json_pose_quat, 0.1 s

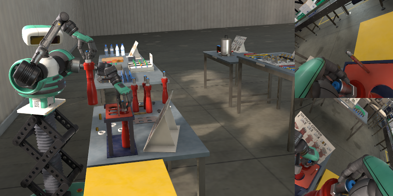R 397 -206 588, 0 -1 -100, 97 24 0, 20, tips 15 29 124, 22 63 126, 4 64 125, -12 57 122, -28 59 109. L 528 -75 275, 1 -1 -100, -82 58 -2, 20, tips 15 -30 124, 22 -64 126, 4 -65 126, -12 -58 122, -28 -60 109. Base. Camera 977 -1678 799, -18 94 -28, 98 17 -5
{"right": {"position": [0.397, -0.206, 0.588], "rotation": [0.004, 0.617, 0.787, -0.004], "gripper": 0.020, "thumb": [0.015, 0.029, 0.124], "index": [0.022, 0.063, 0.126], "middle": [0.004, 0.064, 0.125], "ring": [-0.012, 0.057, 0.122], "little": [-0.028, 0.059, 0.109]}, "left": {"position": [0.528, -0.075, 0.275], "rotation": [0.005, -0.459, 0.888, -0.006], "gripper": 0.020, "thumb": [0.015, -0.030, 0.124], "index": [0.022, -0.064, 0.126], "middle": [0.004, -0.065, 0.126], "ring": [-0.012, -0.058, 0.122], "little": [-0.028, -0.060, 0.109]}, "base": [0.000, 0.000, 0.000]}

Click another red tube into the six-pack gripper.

{"right": {"position": [0.396, -0.205, 0.589], "rotation": [0.005, 0.617, 0.787, -0.004], "gripper": 0.005, "thumb": [0.017, 0.052, 0.116], "index": [0.020, 0.047, 0.120], "middle": [0.004, 0.055, 0.122], "ring": [-0.012, 0.058, 0.122]}, "left": {"position": [0.527, -0.075, 0.277], "rotation": [0.005, -0.460, 0.888, -0.006], "gripper": 0.007, "thumb": [0.014, -0.030, 0.124], "index": [0.021, -0.065, 0.126], "middle": [0.004, -0.066, 0.126], "ring": [-0.012, -0.059, 0.122], "little": [-0.028, -0.061, 0.109]}}
